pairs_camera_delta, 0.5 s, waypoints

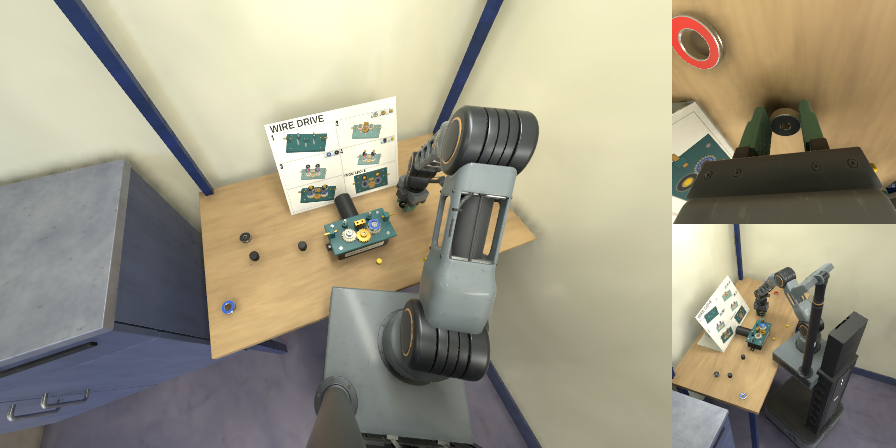R 247 -73 842, 0 50 87, 38 80 -46, 36. Base. Head 5 60. Camera 716, 0 -50 -86

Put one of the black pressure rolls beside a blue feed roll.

position x=-42 y=-15 z=-76 rotation rx=+0.3 ry=-9.6 rz=-16.7 grip=-8 | base forward=+0 left=+0 turn_left=+0.0
